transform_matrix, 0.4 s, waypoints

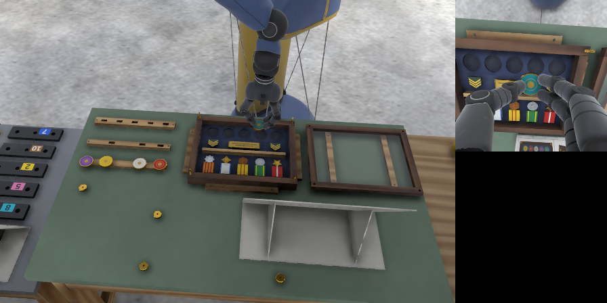R 502 -586 115, -1 0 -100, 64 76 -1, 20, tips 0 -21 177, 15 21 179, -15 22 178. Base. Camera 1185 -1227 1094, -51 38 -78, 59 81 1
matrix: -0.764 0.645 -0.006 0.502 0.645 0.764 -0.005 -0.586 0.001 -0.007 -1.000 0.115; gripper: 0.020; thumb: 0.000 -0.021 0.177; index: 0.015 0.021 0.179; middle: -0.015 0.022 0.178
base: 0.000 0.000 0.000

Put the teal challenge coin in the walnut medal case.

matrix: -0.765 0.644 -0.001 0.529 0.644 0.765 0.004 -0.524 0.003 0.002 -1.000 0.082; gripper: 0.005; thumb: 0.000 0.003 0.166; index: 0.015 0.001 0.170; middle: -0.015 0.003 0.171
base: 0.000 0.000 -0.001
